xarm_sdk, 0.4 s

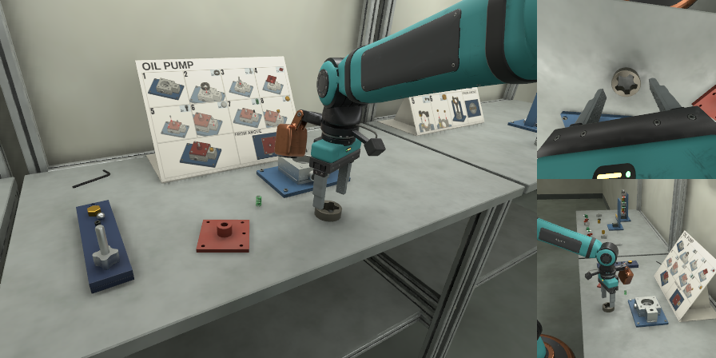R 408 -231 49, 0 0 -100, 0 100 0, 76. Camera 120 297 375, 59 -67 -45, -74 -67 3
arm.set_servo_cartesian([408.4, -231.4, 49.3, 179.9, -0.1, 180.0])
arm.set_gripper_position(587)

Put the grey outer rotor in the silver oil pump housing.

arm.set_servo_cartesian([409.1, -231.7, 26.8, 179.9, 0.0, 180.0])
